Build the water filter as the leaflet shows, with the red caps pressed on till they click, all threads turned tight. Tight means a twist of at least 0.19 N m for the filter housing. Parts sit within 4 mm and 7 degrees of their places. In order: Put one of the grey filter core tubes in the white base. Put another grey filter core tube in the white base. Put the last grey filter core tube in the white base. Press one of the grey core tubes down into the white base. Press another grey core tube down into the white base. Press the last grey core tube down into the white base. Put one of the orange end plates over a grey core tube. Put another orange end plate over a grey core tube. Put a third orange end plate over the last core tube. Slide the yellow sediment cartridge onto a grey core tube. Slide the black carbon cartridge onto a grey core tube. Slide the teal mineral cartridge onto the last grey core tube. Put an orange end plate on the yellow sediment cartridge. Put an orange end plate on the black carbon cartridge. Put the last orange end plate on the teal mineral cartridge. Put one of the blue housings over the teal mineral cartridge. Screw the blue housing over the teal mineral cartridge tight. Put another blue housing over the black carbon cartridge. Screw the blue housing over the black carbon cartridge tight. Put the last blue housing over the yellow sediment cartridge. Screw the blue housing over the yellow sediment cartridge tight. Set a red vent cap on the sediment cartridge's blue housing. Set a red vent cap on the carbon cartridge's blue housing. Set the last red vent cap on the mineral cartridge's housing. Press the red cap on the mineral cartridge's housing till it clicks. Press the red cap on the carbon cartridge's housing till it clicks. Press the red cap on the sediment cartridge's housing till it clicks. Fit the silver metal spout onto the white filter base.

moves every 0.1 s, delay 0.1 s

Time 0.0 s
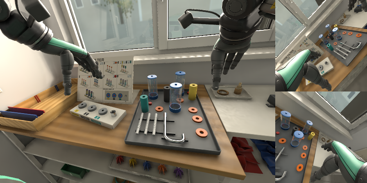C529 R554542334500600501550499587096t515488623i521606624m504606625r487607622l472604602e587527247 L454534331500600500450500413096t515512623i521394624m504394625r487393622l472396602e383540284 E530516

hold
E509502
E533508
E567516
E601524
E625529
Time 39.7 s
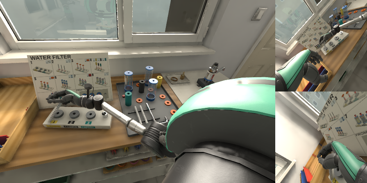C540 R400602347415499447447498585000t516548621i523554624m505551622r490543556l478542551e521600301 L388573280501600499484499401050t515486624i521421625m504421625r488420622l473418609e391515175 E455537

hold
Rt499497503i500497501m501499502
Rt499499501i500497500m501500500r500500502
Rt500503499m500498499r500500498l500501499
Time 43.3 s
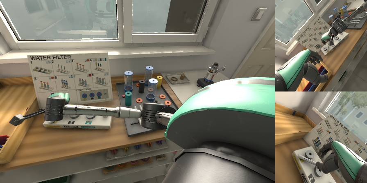C540 R412611341484595528449468579021t515529624i524565625m507565625r490540566l478539560e518587317 L388573280501600499484499401050t515486624i521421625m504421625r488420622l473418609e391515175 E455537

R501515501507502492500
R500512500504501495500
hold
hold
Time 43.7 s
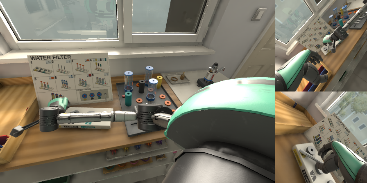C540 R412617341494593537447466578021t515529624i524565625m507565625r490540566l478539560e514587316 L388573280501600499484499401050t515486624i521421625m504421625r488420622l473418609e391515175 E455537

hold
R500507504
R499515507
R498517507
R499513505500499500500
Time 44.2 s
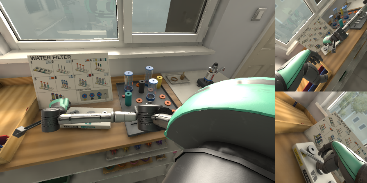C540 R412620343494593537447466578021t515529624i524565625m507565625r490540566l478539560e514587316 L388573280501600499484499401050t515486624i521421625m504421625r488420622l473418609e391515175 E455537

R499507503
R500502501500500500500
hold
hold
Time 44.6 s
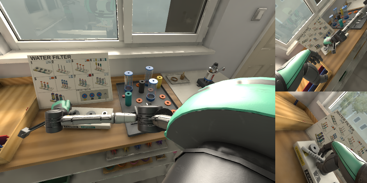C540 R411623344493593536446466577021t515529624i524565625m507565625r490540566l478539560e514588315 L388573280501600499484499401050t515486624i521421625m504421625r488420622l473418609e391515175 E455537

Rt500502500i500498500m500498500
Rt500504500i500496500m500496500
Rm500496500
R501500500t500504500i500496500m500495500
Rt500503500i500496500m500495500
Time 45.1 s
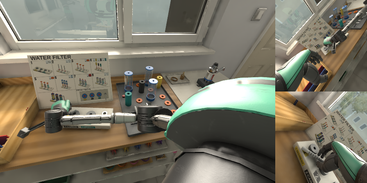C540 R411623344493593536447466577014t515532624i524561625m507561625r490540566l478539560e514588315 L388573280501600499484499401050t515486624i521421625m504421625r488420622l473418609e391515175 E455537

Rt500503500i500496500m500495500
Rt500501500i500496500m500501500
R500500500i499500500m500499500
Rt501509497i499496498m499495497r500501499l501500499
Rt502518494i498492497m499490496r500500497l501500497
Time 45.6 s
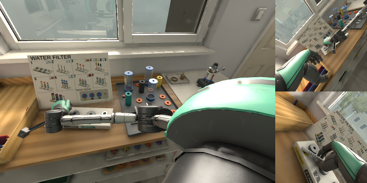C540 R411623344493593536447466577010t515534624i524558626m507559626r490540566l478539560e514588315 L388573280501600499484499401050t515486624i521421625m504421625r488420622l473418609e391515175 E455537

Rt503523491i498489496m499488495
Rr500500497l501500497
Rt502522491i498489496m499489495r500500497l501501497
Rr500500497
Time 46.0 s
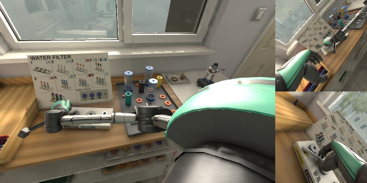C540 R411623344494593536447466577006t515536624i523557625m506557625r491540563l479539557e514588315 L388573280501600499484499401050t515486624i521421625m504421625r488420622l473418609e391515175 E455537

Rr500500497l500500498
R500498500r500500497l500500498
R500492500
R500486500499500501500
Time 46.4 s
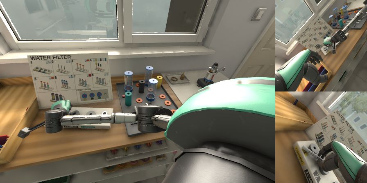C540 R411623344494593536447466577006t515536624i523558625m505557625r491540559l479539553e514588315 L388573280501600499484499401050t515486624i521421625m504421625r488420622l473418609e391515175 E455537

R500486500496499503500r499501498l500501499
R501490501493497506500
R502492502490496508500
R503492502489496510500t501521492r500502499l500501499e518499508
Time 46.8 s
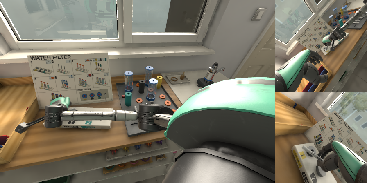C540 R411618344489594532447468578006t515536624i523558625m505557625r490540557l479540552e516587316 L388573280501600499484499401050t515486624i521421625m504421625r488420622l473418609e391515175 E455537

R502491502487496511500e519498508
R502490502486496512500e519499507
R501490502486495512500
R501490502486495512500
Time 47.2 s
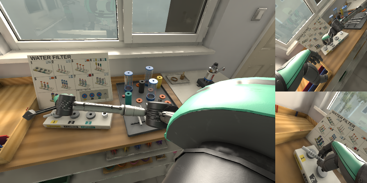C540 R411615344473595514446473580006t515536624i523557625m505557625r490542556l478541551e523587319 L388573280501600499484499401050t515486624i521421625m504421625r488420622l473418609e391515175 E455537

R501490503485495512500
R501490503485495513500
R501491503486495513500
R501491502486495512500
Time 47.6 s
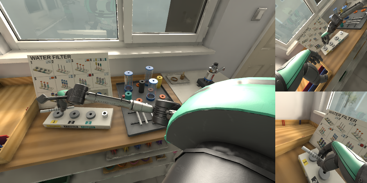C540 R411611344457590492444480581006t514536624i523557625m505557625r490542556l478541551e530586321 L388573280501600499484499401050t515486624i521421625m504421625r488420622l473418609e391515175 E455537

R499491503486496512500
R498492503486496512500
R497494503485495512500
R496494504485495513500e504495504
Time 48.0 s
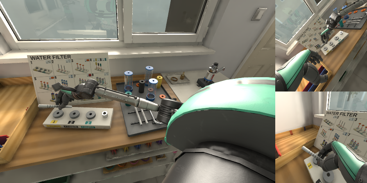C540 R410607345443578472442487580006t514536624i523557625m505557625r490542556l478541551e535586321 L388573280501600499484499401050t515486624i521421625m504421625r488420622l473418609e391515175 E455537

R494497505486495513500
R492500504486495512500
R491502504485495512500
R490502504485496513500
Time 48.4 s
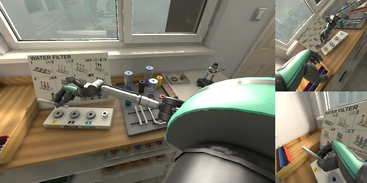C540 R407605346434559453438492578006t514536624i523557625m505557625r490542556l478541551e535585322 L388573280501600499484499401050t515486624i521421625m504421625r488420622l473418609e391515175 E455537

R491502505486496513500
R491502504486495512500
R491502504486495512500
R490503503486496513500
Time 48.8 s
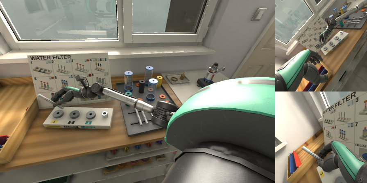C540 R403605347430536439434497575006t514536624i523557625m505557625r490542556l478541551e528589318 L388573280501600499484499401050t515486624i521421625m504421625r488420622l473418609e391515175 E455537

R491505503487496512500
R493506502489496510500
R496507501492497507500t500522492r500501499
R499509500496499504500
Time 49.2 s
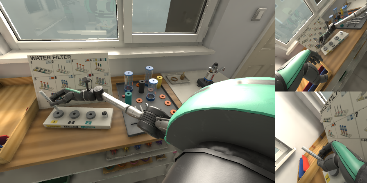C540 R400607348430512430429499571006t514536624i523557625m505557625r490542556l478541551e516591312 L388573280501600499484499401050t515486624i521421625m504421625r488420622l473418609e391515175 E455537

R500506500
hold
R500500500500500500500
hold
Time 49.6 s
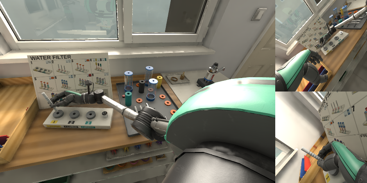C540 R399609348430507429429499570006t513536624i523557625m505557625r490543556l478541551e512590311 L388573280501600499484499401050t515486624i521421625m504421625r488420622l473418609e391515175 E455537

hold
R500503500498500499500
R500507500497500498500
R500509500497500499500
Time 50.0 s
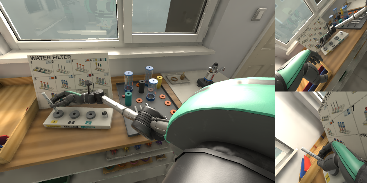C540 R399609348430507429429500570006t513536624i523557625m505557625r490543556l478541551e512590311 L388573280501600499484499401050t515486624i521421625m504421625r488420622l473418609e391515175 E455537

R500508500t502522491i499490496
R500508500
R500507500
hold
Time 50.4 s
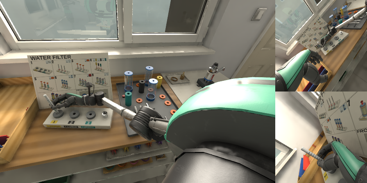C540 R399613348430505428428503570006t514536624i523556625m505557625r490543556l478541551e510589311 L388573280501600499484499401050t515486624i521421625m504421625r488420622l473418609e391515175 E455537

hold
hold
R501503501t500517494i499492497m500491496
R501502501t500506498i499497499m500497499
R502501501t500499500i500501500m500501500
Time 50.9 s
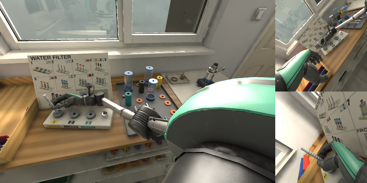C540 R399613348430505428428502570006t514536624i524557625m506557625r490543556l478541551e509589311 L388573280501600499484499401050t515486624i521421625m504421625r488420622l473418609e391515175 E455537

R502500501500500500500t500499500i500501500
Rt500499500i500502500m500502500
R502499502t500498500i500502500m500502500
R507498508t500495500i500505500m500506500r500499501l500499501
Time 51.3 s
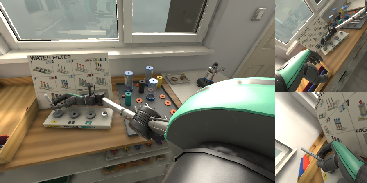C540 R400613348430505428428502570011t515533624i524559625m506559626r490543556l478541551e510589311 L388573280501600499484499401050t515486624i521421625m504421625r488420622l473418609e391515175 E455537

R514496514501499500500i500505500r500499502l501497503
R517487515505498500500t500497500r500499505l500498505
R519476512510496499500r500499504
R528472510515494498500r500499506e533498517
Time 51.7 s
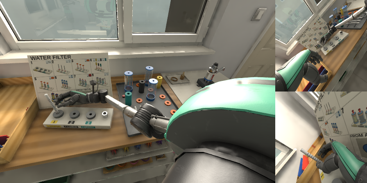C540 R404611353431507428428501569021t515529624i524564625m506564626r490542558l479539554e512588313 L388573280501600499484499401050t515486624i521421625m504421625r488420622l473418609e391515175 E455537

R538475508517492498500r500499505l501500502
R545482506518492498500r500499504
R548489503518492498500l500500502
R549497501518492498500r500500501l500500502
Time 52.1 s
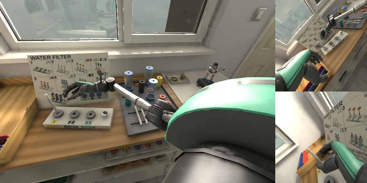C540 R418602356438526426421488561021t515529624i524564625m506565626r491540565l479539557e527588319 L388573280501600499484499401050t515486624i521421625m504421625r488420622l473418609e391515175 E455537

R549502499518492499500
R549505498518492499500
R549506497518491499500l500500501
R549507497518491498500e538492499
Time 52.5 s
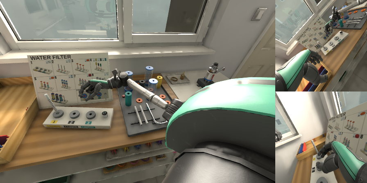C540 R439603356447547429415476547021t515529624i524564625m506565626r491540566l479539559e543587320 L388573280501600499484499401050t515486624i521421625m504421625r488420622l473418609e391515175 E455537

R548507497518492498500e538490498
R549507497518492498500e538489496
R549507496518492499500
R549508496517492498500
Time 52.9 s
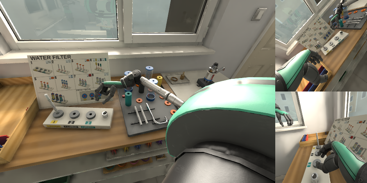C540 R459607356456566439410468530021t515529624i524564625m506565626r491540566l478539560e559584319 L388573280501600499484499401050t515486624i521421625m504421625r488420622l473418609e391515175 E455537

R548507496517492498500
R548507497518492498500
R548508496518492498500
R549509496518492498500
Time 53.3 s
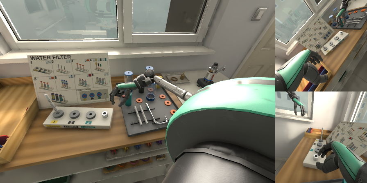C540 R479610355464581454407465512021t515529624i524564625m506565626r491540566l478539560e575578315 L388573280501600499484499401050t515486624i521421625m504421625r488420622l473418609e391515175 E455537

R549509496518492498500
R549510496518492498500
R548511496518492498500
R546514496517492498500
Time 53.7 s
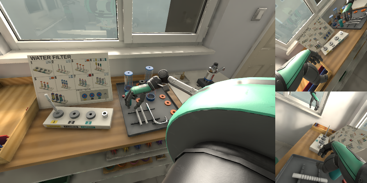C540 R499614353470592473406467493021t515529624i524564625m506565626r491540566l478539560e587574306 L388573280501600499484499401050t515486624i521421625m504421625r488420622l473418609e391515175 E455537

R542517496516493498500
R528519497512495499500e509503481
R514518499507497499500
R505511500503498499500
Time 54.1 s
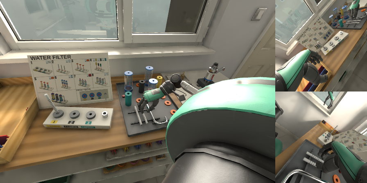C540 R516621352474596492407473477021t515529624i524564625m506565626r491540566l478539560e593576295 L388573280501600499484499401050t515486624i521421625m504421625r488420622l473418609e390515175 E455537

hold
hold
R500500500
R500502500
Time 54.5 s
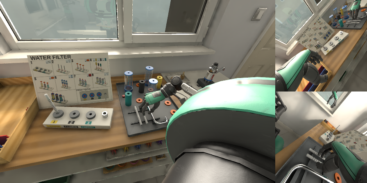C540 R517624352475597494407474475021t515529624i524564625m506565626r491540566l478539560e593576295 L388573280501600499484499401050t515486624i521421625m504421625r488420622l473418609e391515175 E455537

R497508501501501499500
R495515502502501498500
R495517502501501498500
R496514501
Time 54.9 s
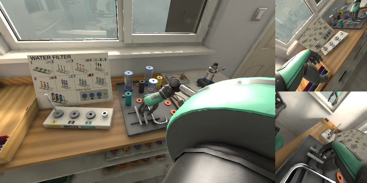C540 R516628353477597495406477475021t515529624i524564625m506565626r491540566l478539560e592576295 L388573280501600499484499401050t515486624i521421625m504421625r488420622l473418609e391515175 E455537

R498508500
hold
hold
Rt500503500i500498500m500496499
Rt500505500i500496500m500494499
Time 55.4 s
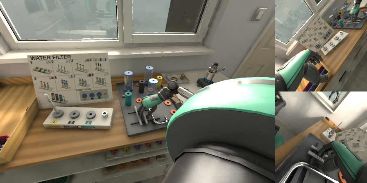C540 R515631353477597495406477475021t515529624i524564625m506565626r491540566l478539560e591577296 L388573280501600499484499401050t515486624i521421625m504421625r488420622l473418609e391515175 E455537

Rt500505500i500496500
Rt500505500i500495500m500496500
Rt500504500i500495500m500496500
Rt501500500i500495500m500501500
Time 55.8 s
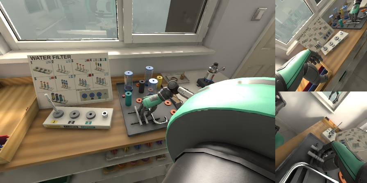C540 R515631353477597495406477475011t515533625i524560625m506559625r491540566l478539560e591577296 L388573280501600499484499401050t515486624i521421625m504421625r488420622l473418609e391515175 E455537

Rt500502500i500499500m500499500
Rt501511496i499496498m500495498r500500499l501500499
Rt502521492i498492496m500491496r500500497l501500497
Rt503525489i497489495m500489494
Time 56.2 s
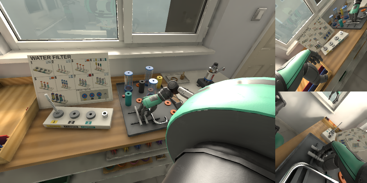C540 R515631353477597495406477475009t515534625i524558626m506558625r491540566l479539559e591577296 L388573280501600499484499401050t515486624i521421625m504421625r488420622l473418609e391515175 E455537

Rt503523491r500500497l501500497
Rt502522491m499488494r500500497l501500497
Ri498488496
Rm498489495r499500497l500500498
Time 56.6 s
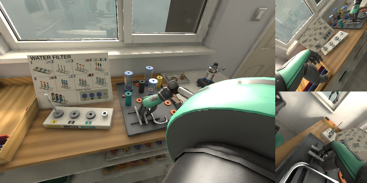C540 R515631353477597495406477475007t515537624i523558625m507558625r491540562l480539556e591577296 L388573280501600499484499401050t515486624i521421625m504421625r488420622l473418609e391515175 E455537

hold
R500498500r500501497l500501498
R500492499
R499485499499500500500
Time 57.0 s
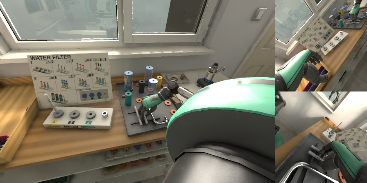C540 R515631353477597495406477475007t515537624i523558625m505558625r490540559l479539553e591577296 L388573280501600499484499401050t515486624i521421625m504421625r488420622l473418609e391515175 E455537

R496477498495501500500r499501499l500501499
R492472498490503500500e501490511
R483469495485504500500
R474470491482504500500r500501499l500501499
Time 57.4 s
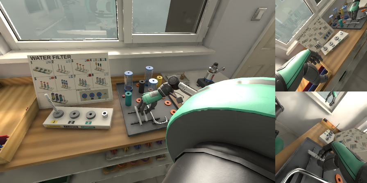C540 R513622352477597489405475479007t515537624i523558625m505558625r490541557l479541552e592575298 L388573280501600499484499401050t515486624i521421625m504421625r488420622l473418609e391515175 E455537

R466473488481504500500
R463478486481505500500
R461483485481506500500
R460486485481506501500e486497518
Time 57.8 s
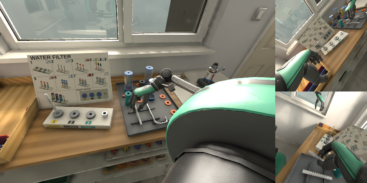C540 R501611347476591466404472492007t515537624i523558625m505558625r490542556l478542551e589571306 L388573280501600499484499401050t515486624i521421625m504421625r488420622l473418609e391515175 E455537

R459488487481505501500
R458488489481505501500
R456489491481506501500
R455489493482506500500
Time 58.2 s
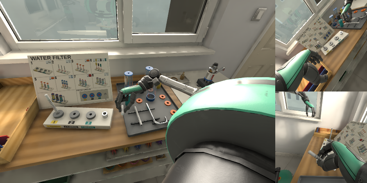C540 R484606341473579444404471506007t515537624i523558625m505558625r490542556l478542551e582572313 L388573280500600499484499401050t515486624i521421625m504421625r488420622l473418609e390515175 E455537

R455489496482506500500
R455489499481506501500t502521492r500501500
R455490503481506501500
R455490506482505501500
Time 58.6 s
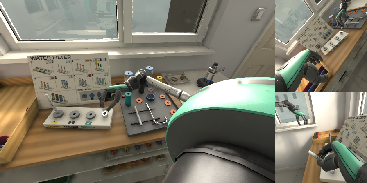C540 R465600338468561428406475521007t515537624i523558625m505558625r490542556l478542551e569579318 L388573280500600499484499401050t515486624i521421625m504421625r488420622l473418609e391515175 E455537

R456490509482505500500
R457490511481506500500
R457491513481506500500
R457492514482506501500
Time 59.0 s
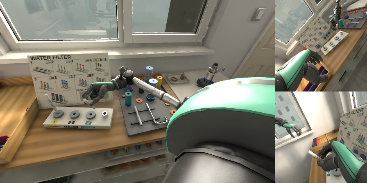C540 R447595341462540416407482533007t515536624i523558625m505558625r490543556l478542551e552585321 L388573280500600499484499401050t515486624i521421625m504421625r488420622l473418609e391515175 E455537

R457496514482506500500
R458503514482506500500
R464514512483505500500
R472523509484505500500
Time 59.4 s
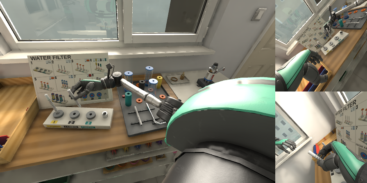C540 R429593347456516412410492543007t515536624i523558625m505558625r490543556l478542551e533586321 L388573280500600499484499401050t515486624i521421625m504421625r488420622l473418609e391515175 E455537

R484525505489504500500
R493521501493503500500
R499513500
Rt501521492
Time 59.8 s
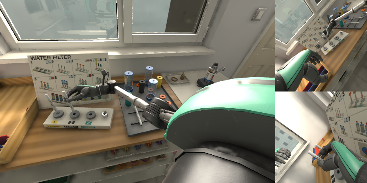C540 R421601349452501412412499548007t515536624i523558625m505558625r490543556l478542551e521586319 L388573280501600499484499401050t515486624i521421625m504421625r488420622l473418609e391515175 E455537

R501500500
hold
hold
R500504501
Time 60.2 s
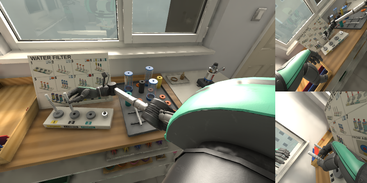C540 R421603349451500413413500549007t514536624i523557625m505558625r490543556l478542551e521587319 L388573280501600499484499401050t515486624i521421625m504421625r488420622l473418609e391515175 E455537

R501508501499500499500
R501509501
R500507500
R500507500
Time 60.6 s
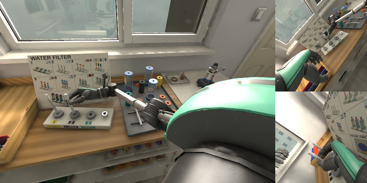C540 R421605349451500413413501549007t514536624i523557625m505558625r490543556l478542551e519586319 L388573280501600499484499401050t515486624i521421625m504421625r488420622l473418609e391515175 E455537

R500506500
R500505500
hold
hold
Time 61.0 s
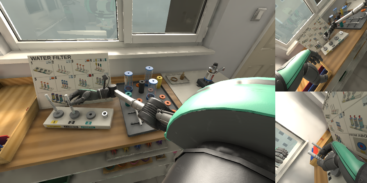C540 R421606349452500413413500548007t515536624i523558625m505558625r490543556l478542551e517586319 L387573281500600499484499401050t515486624i521421625m504421625r488420622l473418609e390515175 E455537

hold
R501503501t500511497i499494498m500494498
R501502501t499500500i500499500m500499500
R501501501500500500500t500499500i500501500m500501500
R501500501t500499500i500502500m500502500
R501499501t500499499i500502499m500502499
